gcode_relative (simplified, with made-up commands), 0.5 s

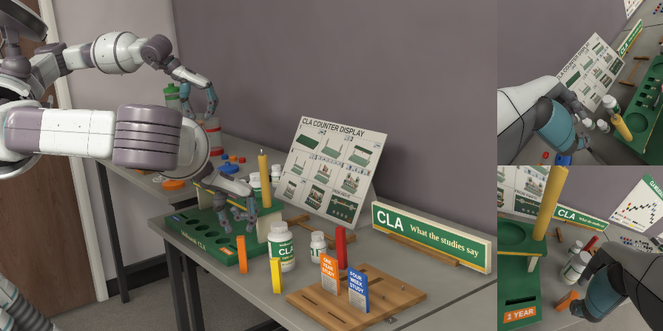R 590 -203 132, 0 0 -100, 93 -36 0, 18, tips 22 31 153, 23 85 155, 8 54 93. L 622 330 332, 0 0 -100, -97 25 0, 26, tips 22 -35 153, 34 -81 155, 9 -81 154. Base. Camera 269 -1640 744, 24 93 -29, 96 -28 -10

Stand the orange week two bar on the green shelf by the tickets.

T1 G91 G1 X0.3 Y-0.1 Z-29.6 A-0.1 B0.0 C0.4 S17.4
T2 G91 G1 X0.0 Y0.0 Z0.0 A0.0 B0.0 C0.0 S26.1
